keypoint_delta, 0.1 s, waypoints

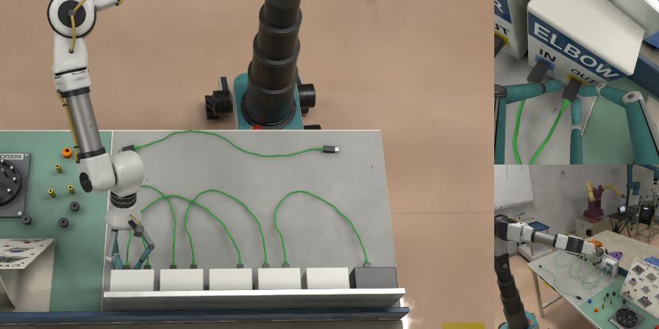R -236 1701 471, -6 81 -58, -100 -8 0, 20, tips 0 -29 198, 7 5 200, -10 5 200. Base. Camera 1753, 4 91 41, 100 -4 0

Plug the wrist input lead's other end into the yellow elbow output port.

R501500500495499500505500500t500501500i503497499m507497498 B500501500
